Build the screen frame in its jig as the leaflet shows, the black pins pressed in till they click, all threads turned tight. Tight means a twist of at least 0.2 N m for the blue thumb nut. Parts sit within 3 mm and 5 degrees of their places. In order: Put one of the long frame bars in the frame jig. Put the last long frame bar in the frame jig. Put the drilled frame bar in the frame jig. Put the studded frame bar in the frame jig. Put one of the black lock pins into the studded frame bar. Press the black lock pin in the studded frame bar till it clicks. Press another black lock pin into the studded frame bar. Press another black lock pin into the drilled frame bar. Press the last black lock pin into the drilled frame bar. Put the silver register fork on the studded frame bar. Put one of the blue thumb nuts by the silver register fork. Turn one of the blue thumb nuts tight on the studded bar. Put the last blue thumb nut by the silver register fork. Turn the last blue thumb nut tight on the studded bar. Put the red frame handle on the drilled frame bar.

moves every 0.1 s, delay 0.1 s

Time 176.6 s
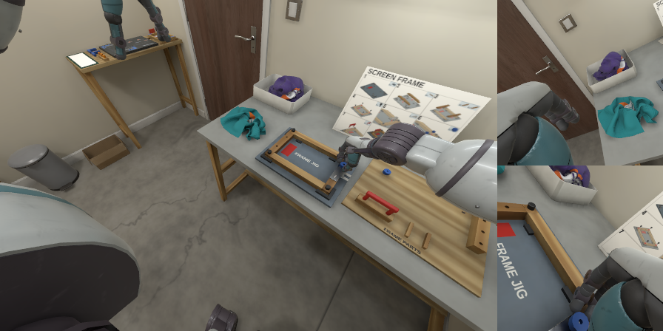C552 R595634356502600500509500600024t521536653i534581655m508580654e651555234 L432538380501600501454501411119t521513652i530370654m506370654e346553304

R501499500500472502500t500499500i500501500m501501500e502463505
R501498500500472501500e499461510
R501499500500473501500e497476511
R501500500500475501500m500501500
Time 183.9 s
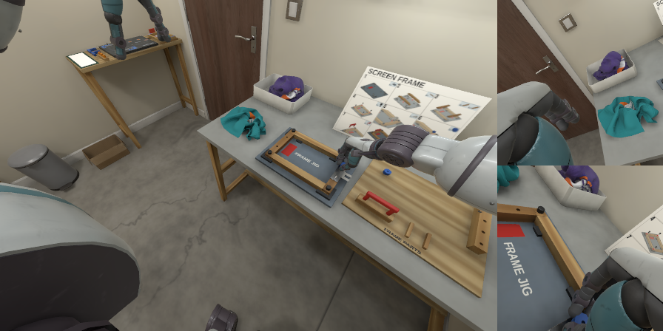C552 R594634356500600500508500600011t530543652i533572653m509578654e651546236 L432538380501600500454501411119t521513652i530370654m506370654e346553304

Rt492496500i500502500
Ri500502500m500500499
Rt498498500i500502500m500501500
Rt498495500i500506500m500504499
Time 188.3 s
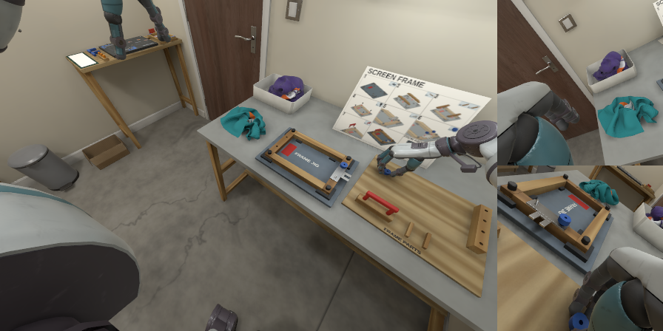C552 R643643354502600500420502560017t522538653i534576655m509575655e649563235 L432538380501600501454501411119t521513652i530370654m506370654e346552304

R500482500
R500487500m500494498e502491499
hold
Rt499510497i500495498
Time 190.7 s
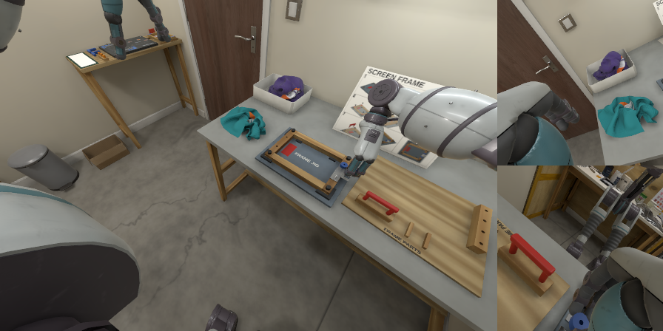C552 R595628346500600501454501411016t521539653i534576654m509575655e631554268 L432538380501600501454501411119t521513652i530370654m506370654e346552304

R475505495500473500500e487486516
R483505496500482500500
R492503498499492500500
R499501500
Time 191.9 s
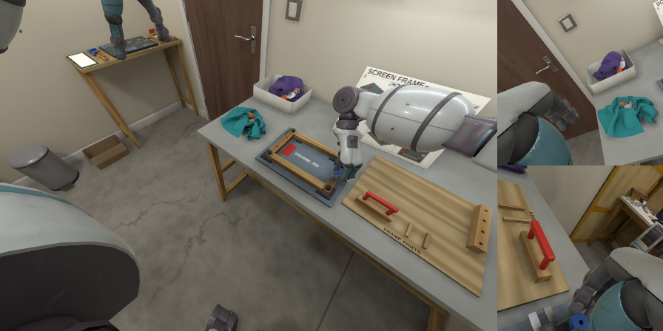C552 R584632344500600500493500400016t521539653i534575654m509575655e625549276 L432538380501600501454501411119t521513652i530370654m506370654e346553304

hold
hold
hold
R500502500
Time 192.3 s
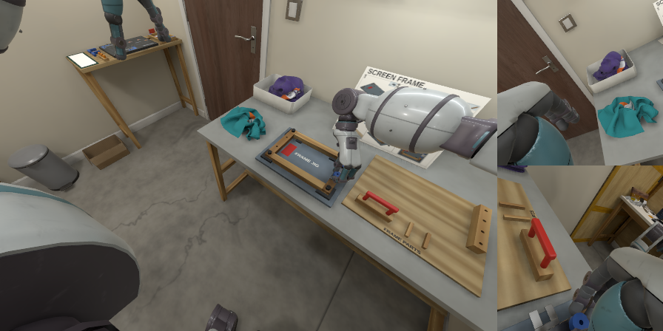C552 R584633344500600500493500400016t521539653i534575654m509575655e625549276 L432538380501600501454501411119t521513652i530370654m506370654e346553304

R500504500500504500500
R500503500500524500500e507505492
R501501500500546500500
R502501499500558500500e526511469
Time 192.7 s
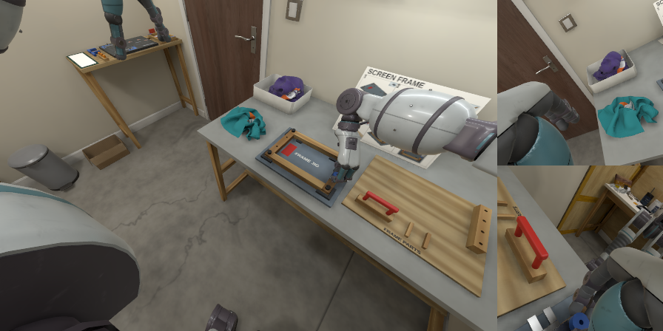C552 R584634344501600500471500404016t521539653i534576654m509575655e626550275 L432538380501600501454501411119t521513652i530370654m506370654e346553304

R502501499500561501500e531509461
R501501499500561501500
R501501499501561501500e535504447
R500501499501559501500
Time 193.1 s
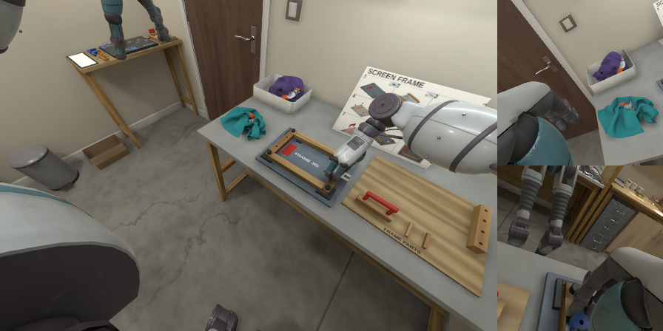C552 R584634344502600499408501461016t521539653i534575654m509575655e637554260 L432538380501600501454501411119t521513652i530370654m506370654e346553304

R500501499501556502500e529494448
R500500499501549502500
R499500499501541501500
R498500499501537501500e513484472
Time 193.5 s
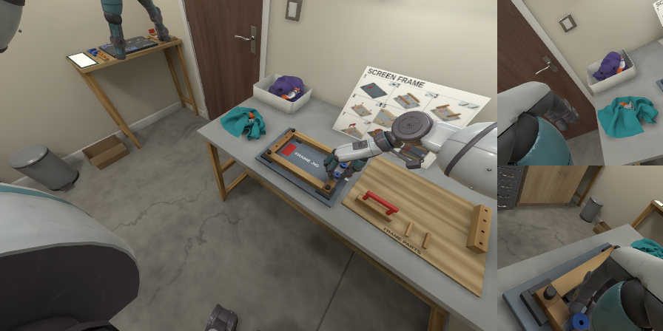C552 R584634343501600499406501535016t521539653i534575654m509575655e649551241 L432537380501600501454501411119t521513652i530370654m506370654e346553304

R499500500501534501500
R500500500501531500500
R500500500501529500500
R500500501501527500500e504499489
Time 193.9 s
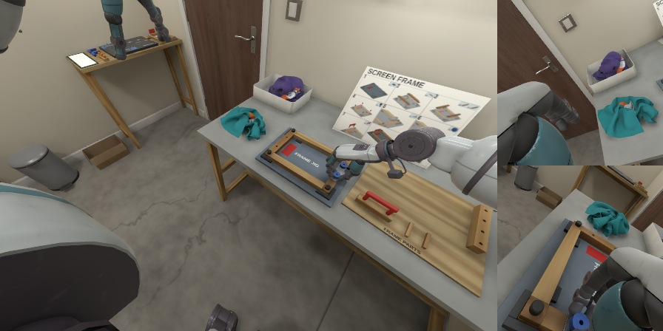C552 R584634343501600499433501575016t520539653i534575654m509575655e653544233 L432538380501600501454501411119t521513652i530370654m506370654e346553304

R500500501501527500500e503518487
R500500501501530500500e501535486
R501500500501533500500e499539488
R502500500501535500500
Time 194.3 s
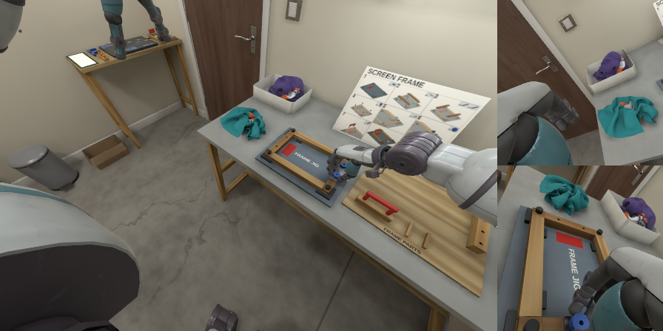C552 R583633344500600499470501595016t520538653i534575654m509575655e654550228 L432538380501600501454501411119t521513652i530370654m506370654e346553304

R501500500501537499500
R500500500500542499500
R499501500500546499500e486520526
R499501500500551499500
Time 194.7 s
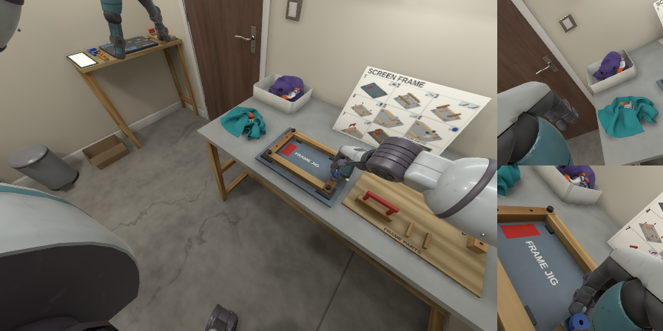C552 R584633343499600500527501596016t521539653i534575654m509575655e652561229 L432537380501600501454501411119t521513652i530370654m506370654e346552304

R499501500499556499500t500509498i499496499m500495498e474523547
R499501501499560499500t500504499i500499499m500498499
R499501501499558498500t500499500i500501500m500501500e464526551
R499501500498538498500
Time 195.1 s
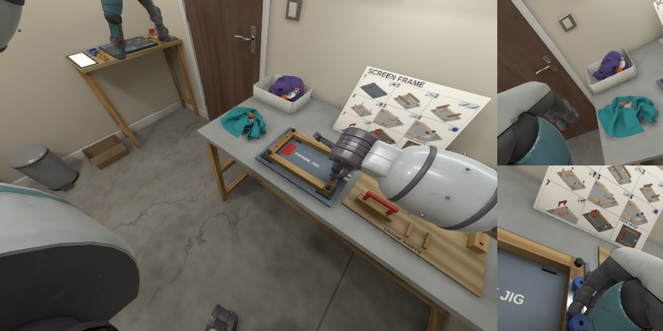C552 R584633344498600501589501546017t520538653i534575654m509575655e642571245 L432537380501600501454501411119t521513652i530370654m506370654e346552304

R499501500498515498500t501500500i500501500m500501500
Rt501500500i500501500m500501500
Rt501498500i500503500m500503500
Rt501496500i500505500m500504500
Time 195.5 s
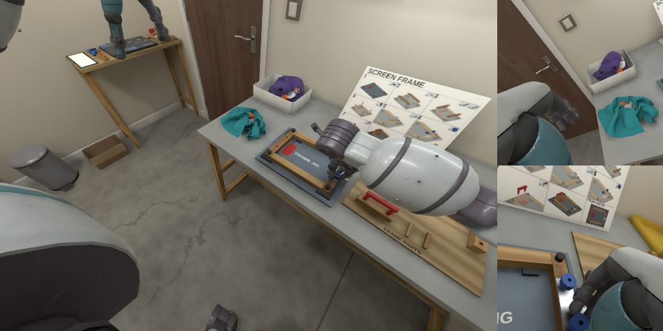C552 R584633344500600501597500524021t520536654i534577654m509577655e635576254 L432537380501600501454501411119t521513652i530370654m506370654e346552304

Rm500503500
Rt500499500i500502500m500503500
R499501500
Rt500501500
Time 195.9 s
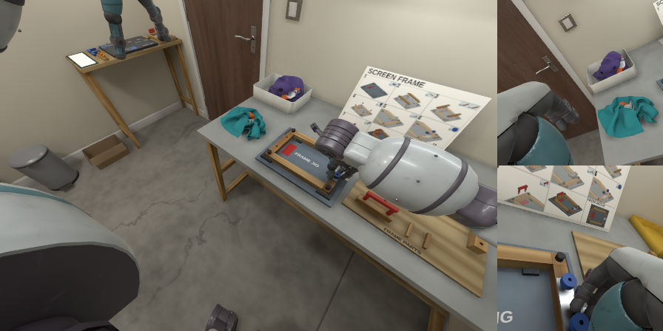C552 R584634344500600500597500525028t521533654i534581654m509581655e635576254 L432538380501600501454501411119t521513652i530370654m506370654e346552304

R500500500t500501500
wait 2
R499499500500476500500e516486483
R499498499500452500500
R501497497500441500500e536471450
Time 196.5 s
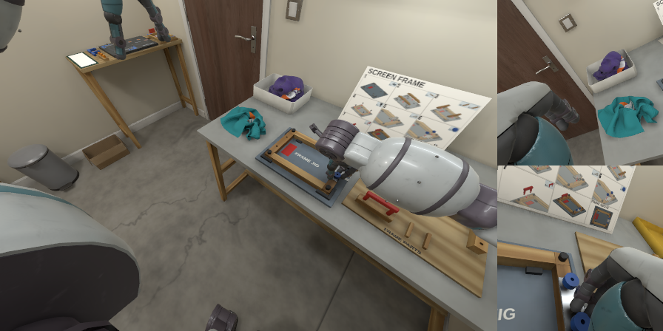C552 R583634344500600500593500537027t521534654i534581654m509582655e637574251 L432538380501600500454501411119t521513652i530370654m506370654e346552304

R501498496500440501500
R502498499501445502500e526475453
R502499500501450502500
R502499501501455502500
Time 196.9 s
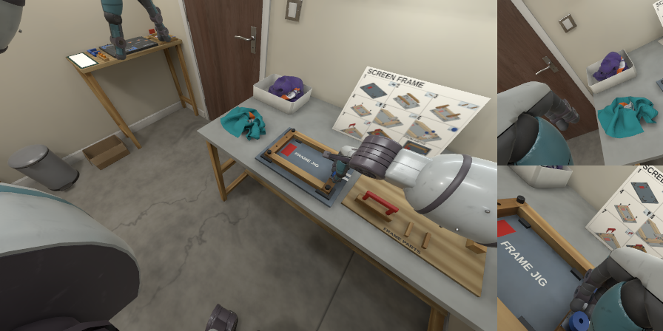C552 R583633343501600499535501594027t521534654i534581654m509582655e649563234 L432537380501600501454501411119t521513652i530370654m506370654e346553305

R501499501501460502500e509480484
R501499501500464502500
R501499501500465502500e503468504
R501500500500468501500e501460511
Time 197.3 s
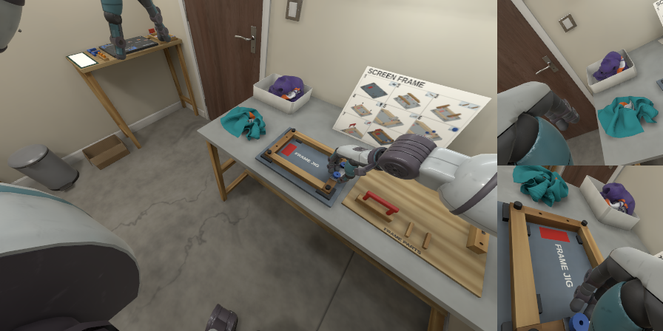C552 R583633343501600499476501597027t521534654i534581654m509582655e653555227 L432537380501600501454501411119t521513652i530370654m506370654e346552304

R501498501501471501500e499468512
R500500500500473501500
R500500500500473501500
R501500500499471501500
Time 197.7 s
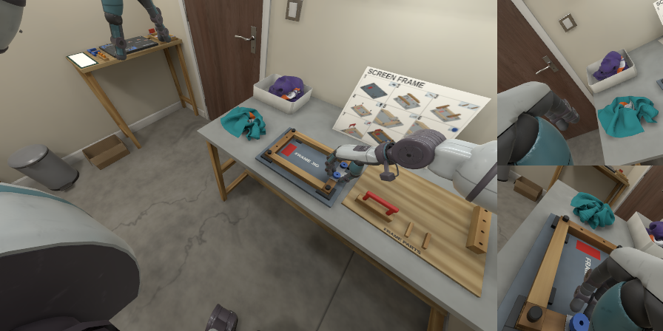C552 R584633343501600500437500578027t521534654i534581654m509582655e654544231 L432538380501600501454501411119t521513652i530370654m506370654e346553304

R501500500499469501500e493516515
R501500500499467501500
R501501501500464500500e488514525
R501500502500457500500
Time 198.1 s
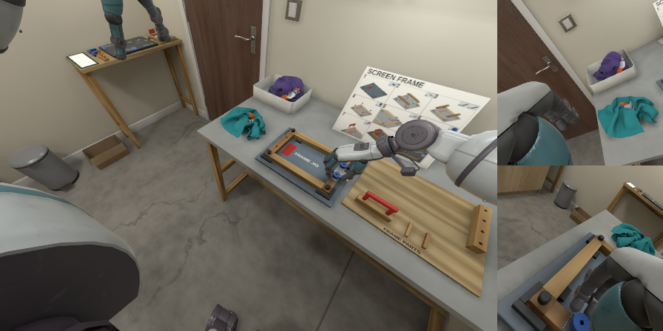C552 R584633343500600500409500543027t521534654i534581654m509582655e651550236 L432538380501600501454501411119t521513652i530370654m506370654e346553304

R501500502499450500500e477508546
R500501502499444499500
R500501502499441499500e466499556
R499500502499440498500
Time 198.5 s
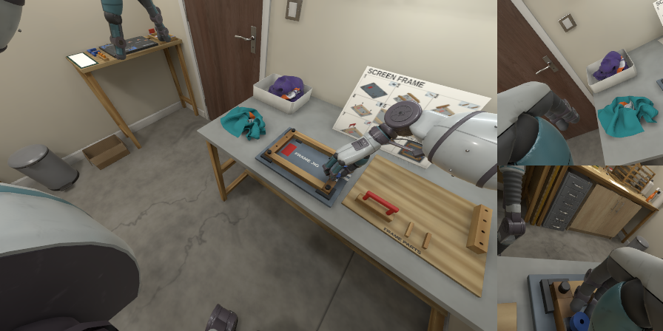C552 R585633344499600502404500474027t521534654i534581654m509582655e642554252 L432537380501600501454501411119t521513652i530370654m506370654e345552304

R499499502499440498500e464491549
R499500501499440498500
R500499502499442497500t500502500i500501501m500498500e472486534
R499501500499460497500t500506500i500497501m500495500
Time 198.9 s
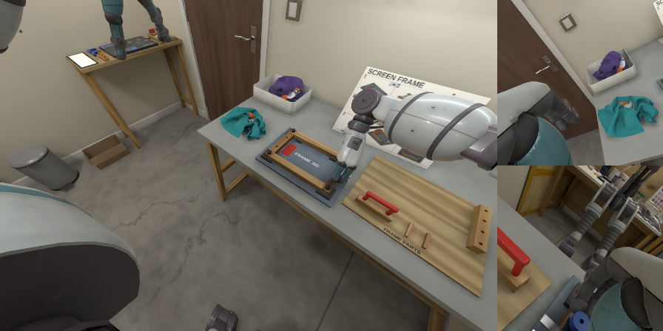C552 R585634344498600502458501409027t521534654i534581654m509582655e629552271 L432538380501600501454501411119t521513652i530370654m506370654e346553304

Rm500494500
R502501499499516498500t500506500i500494500m500494500
R502501500500543499500t500503499i500498499m500498499e515508483
R503501499500557500500t501508498i499497499m500496498
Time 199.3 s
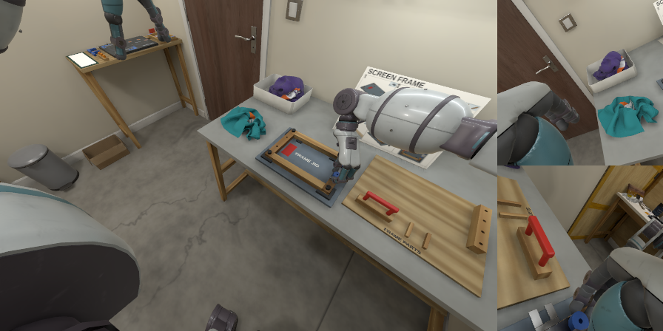C552 R584634344500600500483500401020t521538654i534579655m509578656e626551275 L432538380501600501454501411119t521513652i530370654m506370654e346553304

R502499499500560500500t502512496i499495498m500495497e530508462
R501499498500561501500t503513496i499494498m500493497
R501499498500561501500t503514496i499493498m500492497e535503448
R500499498501559501500
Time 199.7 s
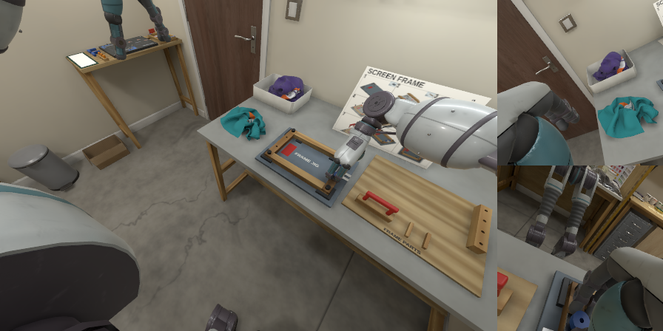C552 R584634344501600500415501447016t521541653i534577654m509577655e636554261 L432538380501600501454501411119t521513652i530370654m506370654e346553304

R500498498501557501500e530494447
R499498498501551502500
R499498499502543502500e518487464
R498499499502538501500
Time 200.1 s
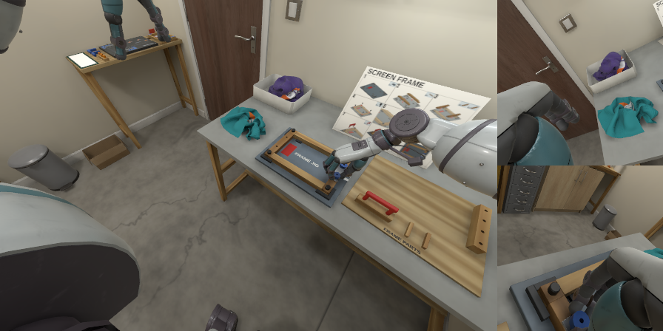C552 R584634344501600499403502525016t521540653i534577654m509577655e648552241 L432538380501600501454501411119t521513652i530370654m506370654e346553304

R498498500501535501500
R499498500501531501500
R500498500501529500500e505481490
R499498501501528500500e504491491
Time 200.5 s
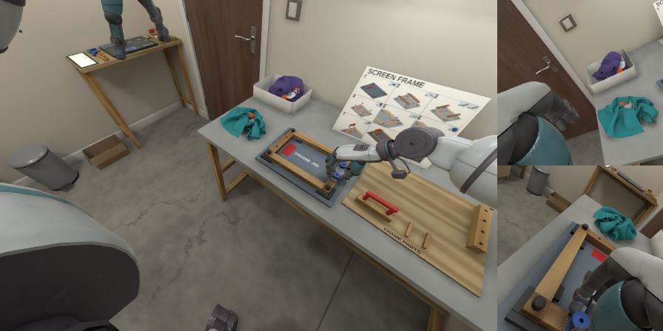C552 R584634343500600499428501569016t521540653i534577654m509576655e653546232 L432538380501600501454501411119t521513652i530370654m506370654e346553304

R499498501501527500500e503512488
R499499500501529500500e502534484
R500499500501533500500e499540487
R500499500501535500500
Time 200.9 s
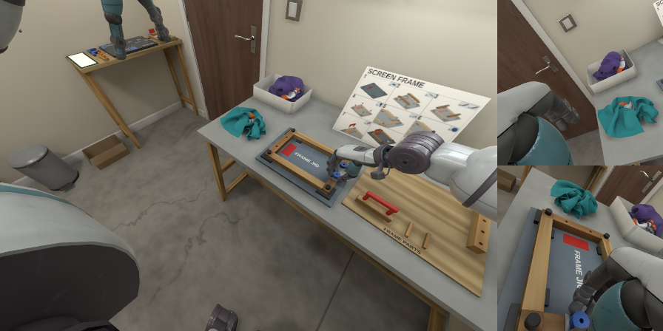C552 R584634343500600499461501592016t521540653i534576654m509576655e654549228 L432538380501600501454501411119t521513652i530370654m506370654e346553304

R500498501501536499500
R499499501500541499500
R498500500500545499500
R498499500500550499500e482522534
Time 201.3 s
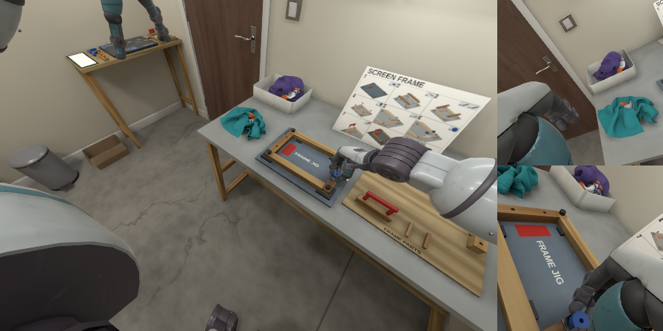C552 R584634343499600499514501599016t521540653i534577654m509576655e652561228 L432537380501600501454501411119t521513652i530370654m506370654e346552304

R498499501500556498500t502512496i499495498m500494497e475522547
R498499502500560498500t501506499i499498500m500497499
R498500502499560498500t500499500i500501500m500501500e463527553
R499499502499543498500
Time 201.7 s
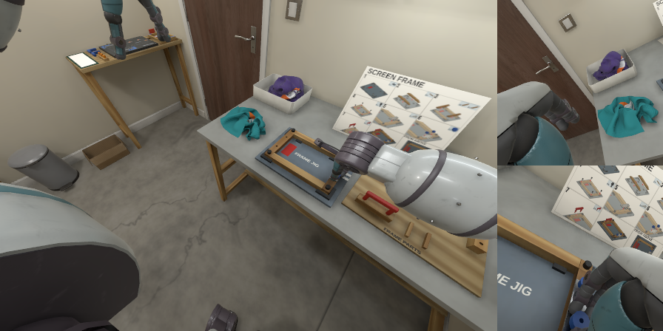C552 R583634343498600501580501559016t521540653i534577654m509576655e642571244 L432537380501600501454501411119t521513652i530370654m506370654e346552304

R499499501498519498500i500501500m500501500
Rt501500500i500501500
Rt501499500i500503500m500501500
R500500500500500499500t501497500i500505500m500503500
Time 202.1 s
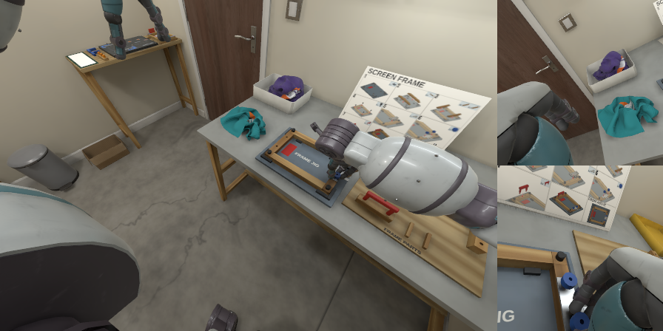C552 R583634344499600500597501525020t521538653i534578655m509579655e635576254 L432538380501600500454501411119t521513652i530370654m506370654e346552304

Rt500496500m500504500
Rt500498500i500501500m500502500
R500500499500496500500i500499500
R500500499500476500500m500500499
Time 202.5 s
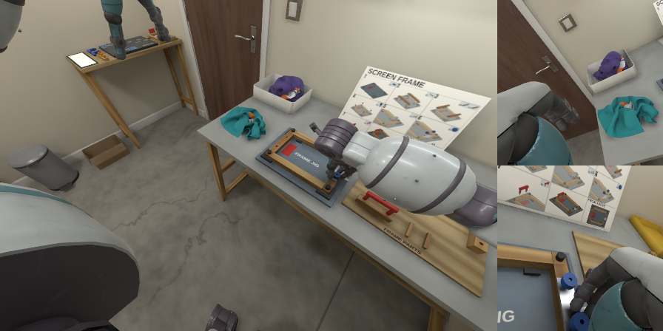C552 R583634344500600500597500525027t521535653i534583655m509582655e635576254 L432538380501600501454501411119t521513652i530370654m506370654e346552304

R500499498500454500500e530476464
R501499497500442500500
R502498497501440500500e533472447
R502499499501445501500
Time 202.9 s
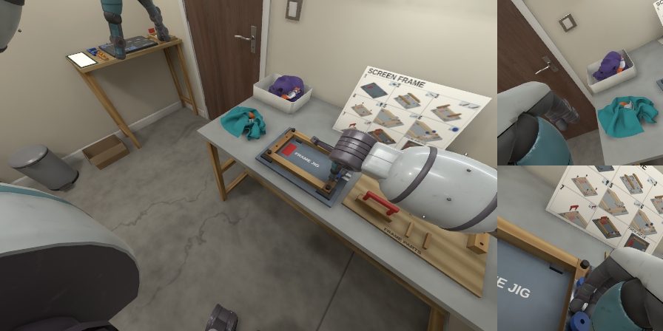C552 R583633343501600499569500572026t521535653i534581654m509582654e644569242 L432537380501600501454501411119t521513652i530370654m506370654e346553304

R502498500501450502500e519476462
R502499501501455502500
R502498501501460502500
R501500500500464502500e506479493
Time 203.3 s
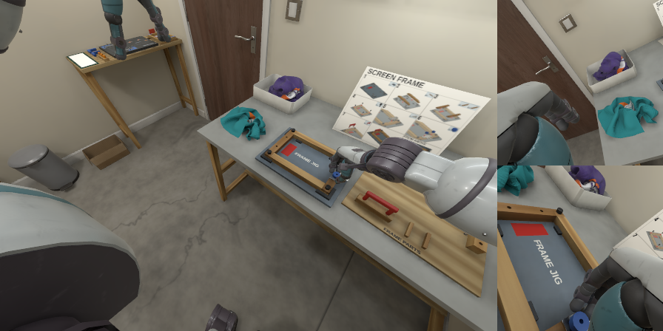C552 R584634343502600500502500600027t521535653i534581654m509582654e652559228 L432538380501600501454501411119t521513652i530370654m506370654e346553304

R501499501500466502500e504466504
R501499501500468502500e501459512
R501499501500472501500e499469513
R500499501500474501500
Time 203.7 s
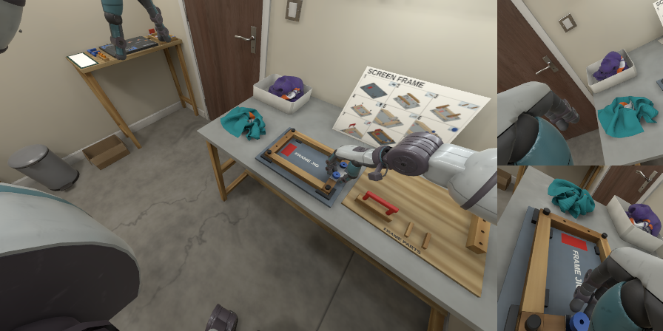C552 R583634343501600500453500588026t521535653i534581654m509582654e654546229 L432538380501600501454501411119t521513652i530370654m506370654e346553304

R500500500500473501500
R501500500500471501500
R501500500499468501500e493516514
R500500500499466501500
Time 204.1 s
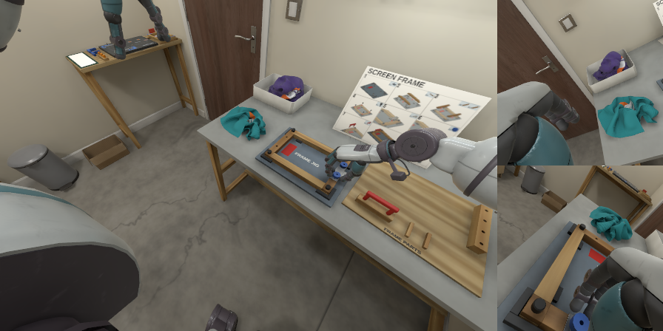C552 R584633343501600501422500563026t521535653i534581654m509582654e653546232 L432537380501600501454501411119t521513652i530370654m506370654e346552304

R500500501499464501500e488513526
R501502501499457500500
R501500503499450499500e476509546
R500500503499444499500e470503554
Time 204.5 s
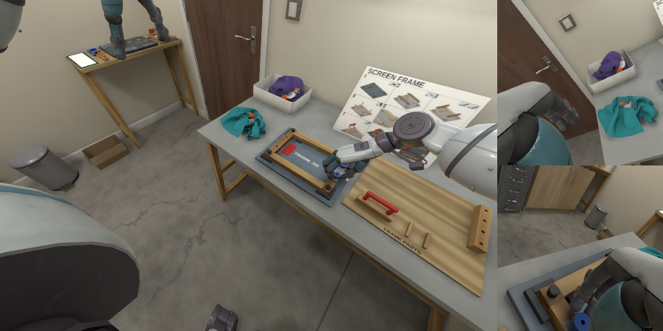C552 R584634343499600501401499513026t521535653i534581654m509582654e648553242 L432538380501600501454501411119t521513652i530370654m506370654e346552304

R500500502499441499500
R499500502499440499500e464496554
R499499502499440498500
R499499502499440497500e466488543
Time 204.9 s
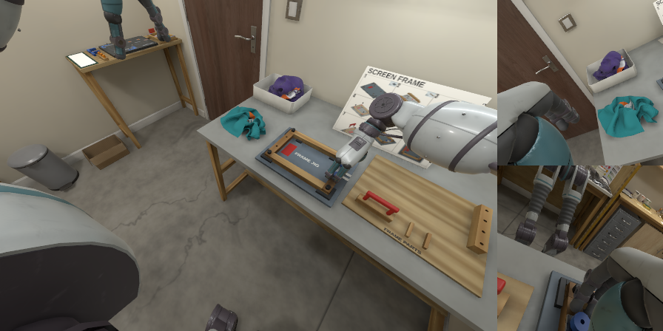C552 R584634344498600501424499435026t521535653i534581654m509582654e635554263 L432537380501600500454501411119t521513652i530370654m506370654e346552304

R499501501499441497500t500501500i500499500e471486534
R499500501499459498500t500505500i500496500m500496500
R500500500499484498500i500495500
R502501499499517498500t500505500i500495500m500496500
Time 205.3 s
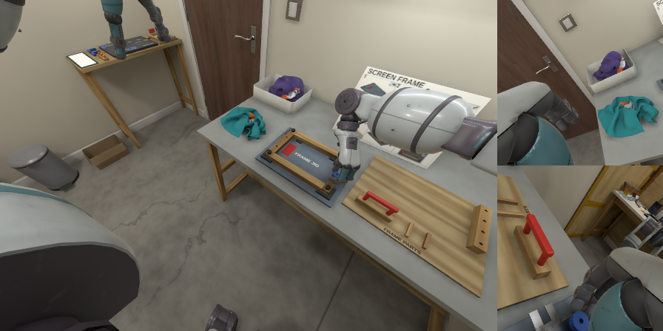C552 R584634344498600500491500400024t521536653i534580655m509581654e625550276 L432538380501600501454501411119t521513652i530370654m506370654e346552304

R502500499500543499500t500500499i499500500m500495500e515508483
R503501499500557500500t501505498i499498499m500498499
R502499499500561500500t502510497i499497498m500497498e531508462
R501500498500561501500t502514496i499493498m499494497
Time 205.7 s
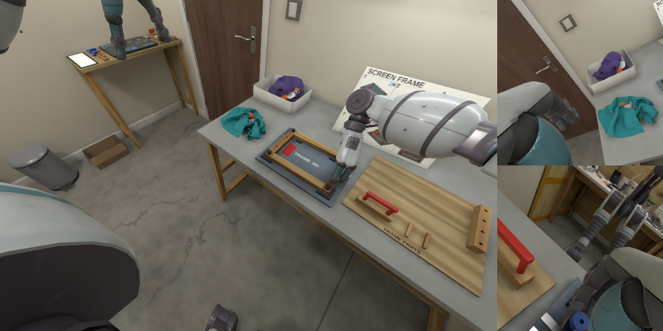C552 R584634344500600500446500416019t521538653i534578655m509578655e630553270 L432538380501600501454501411119t521513652i530370654m506370654e346553304

R501499498500561501500e536503448
R500499498500559501500
R499499498501557501500t501512497e530494446
R499499498502551501500m500495498
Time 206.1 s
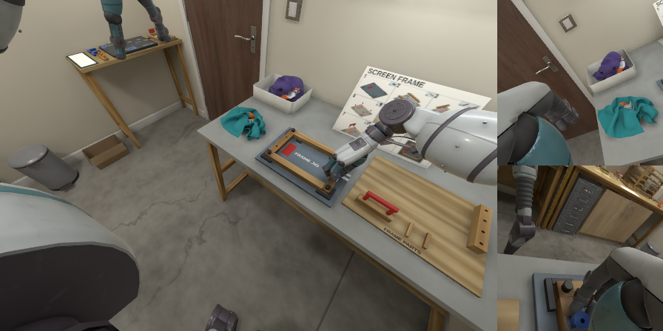C552 R584634344501600499401501487016t521540652i534577654m508578654e643554251 L432538380501600501454501411119t521513652i530370654m506370654e346553304

R499498499502543501500e519487462
R498499499501538502500
R498498500501535501500e510482479
R499498500501531500500
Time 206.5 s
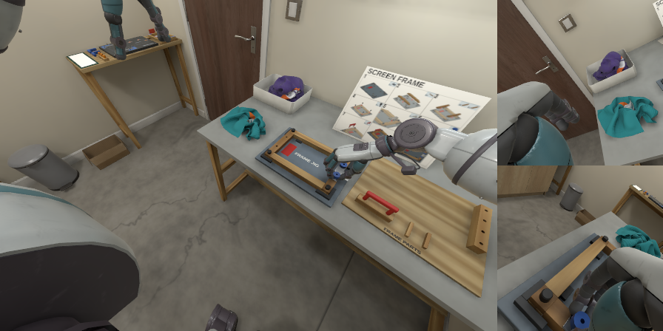C552 R584634343500600499414501550016t520540653i534576654m508578654e651549235 L432538380501600500454501411119t521513652i530370654m506370654e346553304

R500499501501528500500
R499499500501527501500e504493490
R499498501501527500500e504510487
R499499500501528500500e502530485
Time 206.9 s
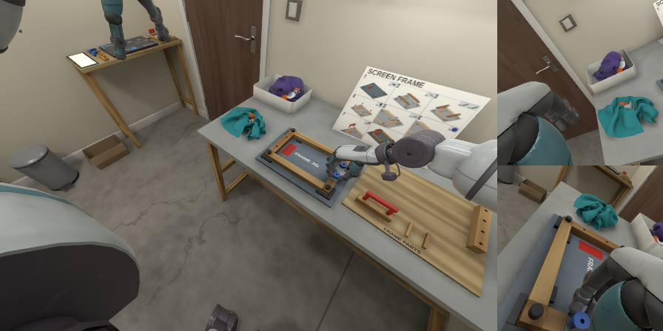C552 R584634343500600500442500582016t521540653i534576654m509578654e653543231 L432538380501600501454501411119t521513652i530370654m506370654e346553304

R500500500501531500500e500540485
R501499501501533500500
R500499501501535499500
R500499501500540499500
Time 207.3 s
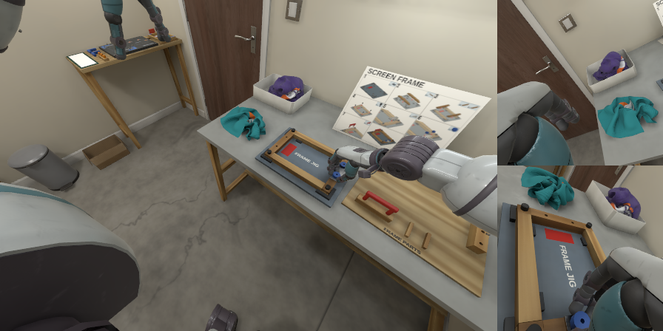C552 R583634343499600500483500599016t521540653i534576654m509578654e653556226 L432538380501600501454501411119t521513652i530370654m506370654e346553304

R499500500500544499500
R499500500500549499500e483522533
R499500501500555499500
R498500501499559498500t501506498i499497499m500498499e468525553
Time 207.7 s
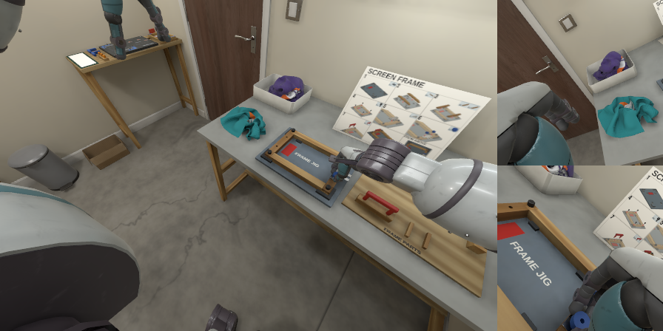C552 R583634343499600500544500590016t521540653i534576654m509577654e649565233 L432538380501600501454501411119t521513652i530370654m506370654e346552304

R499501502499560498500t500501500i500501500m500500501
R499500502498547498500t500499500m500501500e468521543
R499501500498524498500i500501500
Rt501500500i500501500m500501500
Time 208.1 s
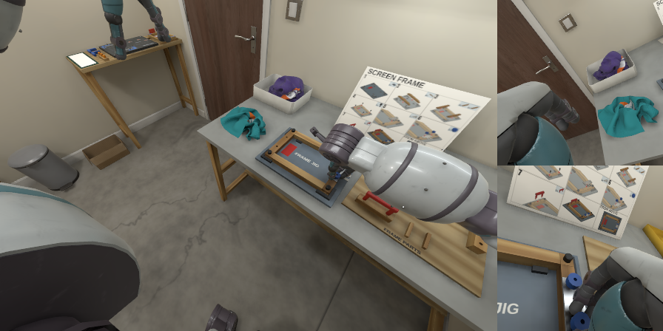C552 R583634344499600501595500531019t520539653i534577654m509578654e636576252 L432538380501600500454501411119t521513652i530370654m506370654e346552304

R500500499t501499500i500502500m500501500
Rt501498500i500503500m500503500
Ri500503500m500502500
R500500500499496500500i500501500m500500499
